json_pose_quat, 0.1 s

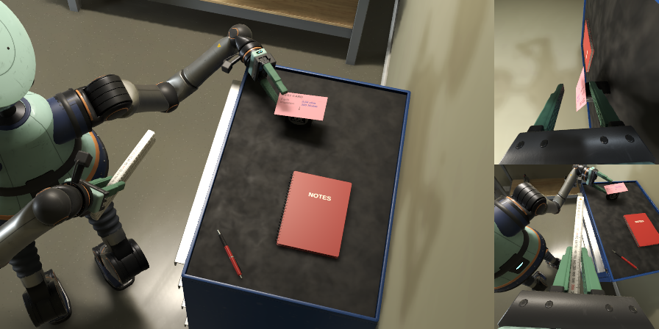R 346 122 229, -37 61 -70, 86 51 0, 16. L 235 629 75, 100 -6 -5, -5 -7 -100, 50. Camera 1120 -55 1490, -45 30 -84, 52 85 2
{"right": {"position": [0.346, 0.122, 0.229], "rotation": [0.338, -0.455, -0.801, -0.191], "gripper": 0.016}, "left": {"position": [0.235, 0.629, 0.075], "rotation": [0.457, -0.515, 0.508, -0.518], "gripper": 0.050}}

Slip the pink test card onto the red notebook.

{"right": {"position": [0.346, 0.122, 0.230], "rotation": [0.339, -0.455, -0.801, -0.192], "gripper": 0.000}, "left": {"rotation": [0.454, -0.513, 0.510, -0.520], "gripper": 0.010}}
